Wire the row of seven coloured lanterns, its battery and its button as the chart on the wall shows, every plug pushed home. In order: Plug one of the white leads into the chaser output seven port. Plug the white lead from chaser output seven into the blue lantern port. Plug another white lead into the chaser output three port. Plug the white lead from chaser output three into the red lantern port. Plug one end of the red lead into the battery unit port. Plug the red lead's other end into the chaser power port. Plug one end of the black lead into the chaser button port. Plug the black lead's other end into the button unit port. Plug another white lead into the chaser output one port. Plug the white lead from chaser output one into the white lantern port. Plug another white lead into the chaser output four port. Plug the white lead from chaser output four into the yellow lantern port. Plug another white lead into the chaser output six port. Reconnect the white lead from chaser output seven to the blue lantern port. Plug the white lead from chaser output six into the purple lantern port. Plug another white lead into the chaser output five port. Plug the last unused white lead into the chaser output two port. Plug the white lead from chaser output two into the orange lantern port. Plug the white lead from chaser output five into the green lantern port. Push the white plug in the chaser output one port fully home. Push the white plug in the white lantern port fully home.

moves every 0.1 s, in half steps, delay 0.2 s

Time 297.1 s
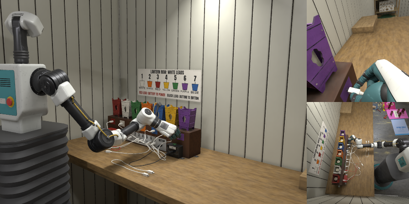C509 R535609619550569552572500431000t515537623i516557625m507545563r490543556l478541551e441595554

R507498519
hold
hold
Rt507521491i504478490
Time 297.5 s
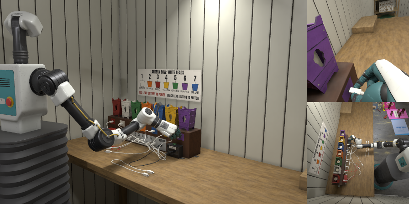C509 R536608619550570552572500431000t514537623i516558625m507545563r490543556l478541551e441595555

hold
R504500516
R506500516t508519492
hold
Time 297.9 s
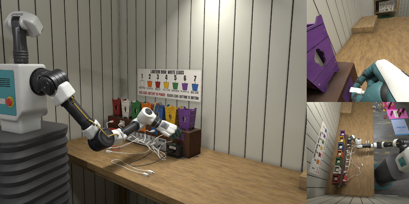C509 R536609620550570552572500431000t514538623i518559625m507545563r490543556l478541551e441595556

R506502514
hold
hold
R506502516
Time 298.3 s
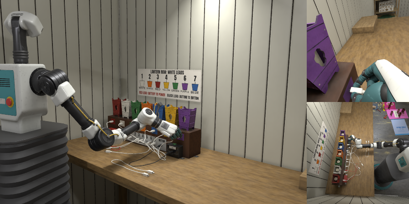C509 R537609620550569552572500431000t515538623i518559625m507545563r490543556l478541551e441595556

R502500515
R500500515
R501500517
Rt508519492i502476489
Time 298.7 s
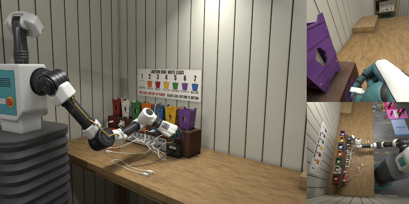C509 R537609621550569552572500431000t515538623i518559625m507545563r490543556l478541551e441595557

hold
hold
Ri504477490
R499502512t506514495i503482493
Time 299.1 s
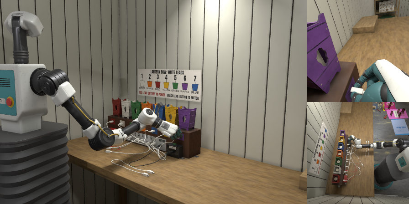C509 R537609621550569552572499431000t516538623i516559625m507545563r490543556l478541551e441595557

R498500506t502505498i501494498
R499496498500500500500t499499500i499501500
R497496497t499497500i500502500
Rt500496500i500504500
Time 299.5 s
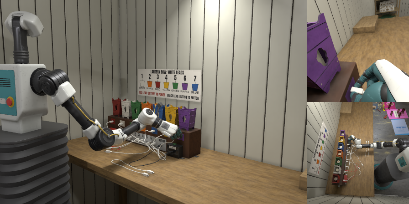C509 R537609621550569552572499431001t516537623i516561625m507545563r490543556l478541551e441595556

R498498501t500497500
R496496501
R488484490t500497501m500499504r500498504l500499502
R480474477t499496501i499500500m500499506l500498505
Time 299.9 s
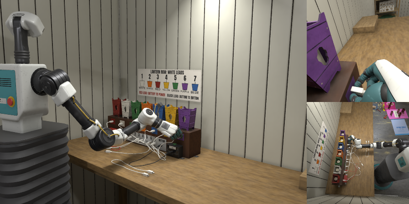C509 R537609621550569552572499431006t516534623i516564625m507545563r490543556l478541551e441595556

R472464469t499496501m499500506r500498507
R464458467m499500507
R456452464t500498500i500501500r500499504l500500502
R454450466t500499500m500499503
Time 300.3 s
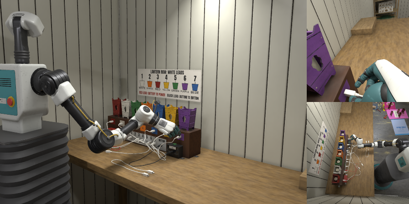C509 R532603615550569552572499431010t515530624i515565625m506544570r490540563l478539556e442595547

R458452471m500500502r500500502l501500502
R465462477
R479478488500498500500i500499500l500500502
R492490498l500500501
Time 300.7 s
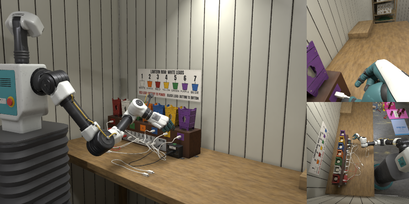C509 R523593608550569552572499431011t515529624i515566625m506543574r490540565l479539558e444593537

hold
hold
hold
hold
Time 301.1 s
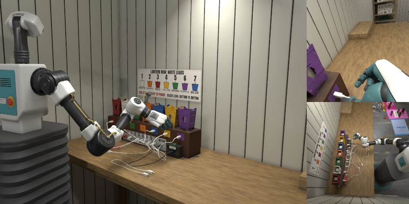C509 R522592608550569552573499431011t515529624i515565625m506543574r490540566l479539559e444593536

B498501505
B491504518
B481507535
B474509550
B470510557
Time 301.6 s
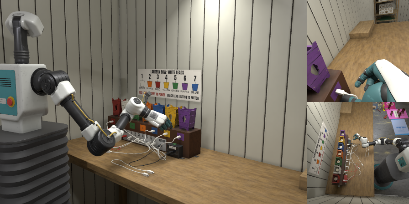C509 R519593613548569554575500434011t515529624i515565625m506543574r490540566l479539559e442593538

B469510558
B473509551
B481507537
B491503519
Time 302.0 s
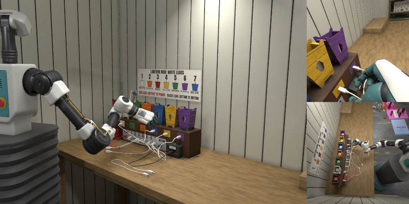C509 R497592629538569562585499448011t515529624i515565625m506543574r490540566l479539559e436593544

hold
hold
hold
hold
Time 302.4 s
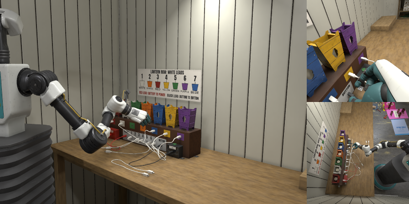C509 R492593635535569563588499452011t515529624i515565625m506543574r490540566l479539559e435593545

hold
hold
hold
hold
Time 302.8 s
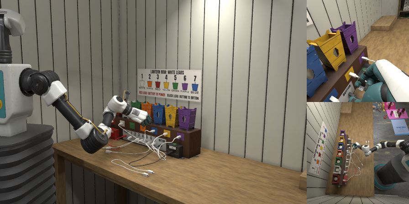C509 R492592635535569563588499452011t515529624i515565625m506543574r490540566l479539559e435593545

R492500512488490499500
R483504524476480497500
R476506533468472497500
R473506536461468497500
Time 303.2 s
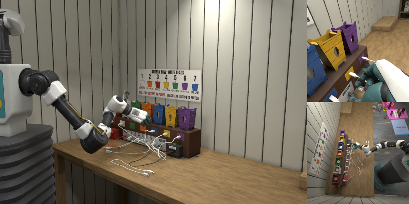C509 R491593636532573561590496457011t515529624i515565625m506543574r490540566l479539559e433594549

R472506538457466496500
R472508540457464496500
R472508538457464498500
R472508538457464498500
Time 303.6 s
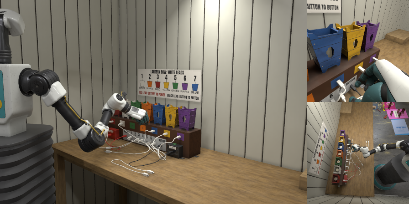C509 R485596643521588543597485483011t515529624i515565625m506543574r490540566l479539559e427596561

R473508536457464498500
R473510536457464496500
R475512536459464496500
R477514537457464498500
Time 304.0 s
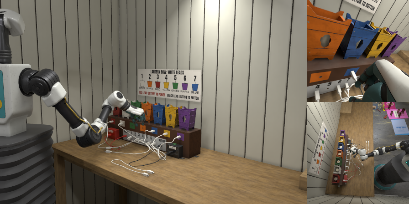C509 R479599651514598517597483516011t515529624i515565625m506543574r490540566l479539559e420594575

R479516538457464498500
R479518536459466498500
R485526531465470498500
R491536522473476498500
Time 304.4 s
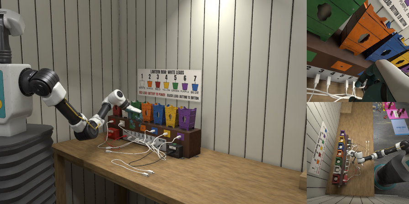C509 R475603658515598489589492546011t515529624i515565625m506543574r490540566l479539559e414589588

R497542512485486500500
R501538502
R502532499
R502522499
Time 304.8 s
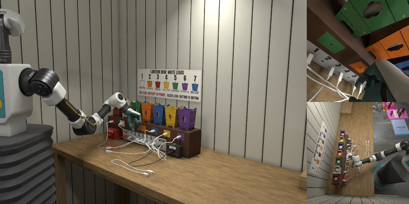C509 R474612663518595474581501559011t515529624i515565625m506543574r490540566l479539559e412588591

R500510500
hold
hold
hold
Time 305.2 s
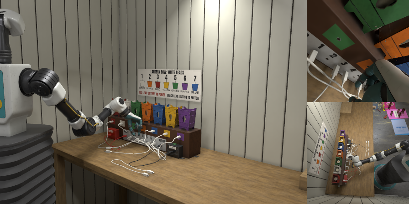C509 R475616663518595475581500559011t515529624i515565625m506543574r490540566l479539559e412588590

Rt500492500i500508500
hold
hold
hold
hold
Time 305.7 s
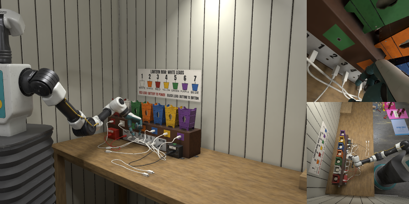C509 R474616663518595475581500559021t515522624i515572625m506544574r490540566l479539559e412588590

hold
R497500495
R498504493
R498510493
R498516491
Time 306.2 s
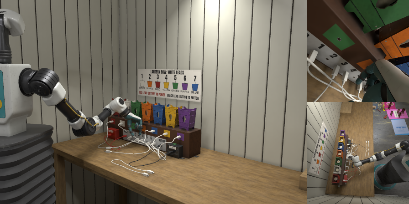C509 R474617662518595475581500559023t515521624i515573625m506544574r490540566l479539559e412589590

R501524490
R503528488
R504532487
R504534487
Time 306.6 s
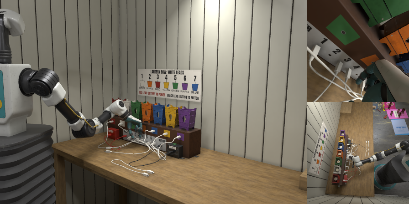C509 R475622661518595475581500559023t515521624i515573625m506544574r490540566l479539559e412591587

R505532489
R505528491
R503524490
R502518492
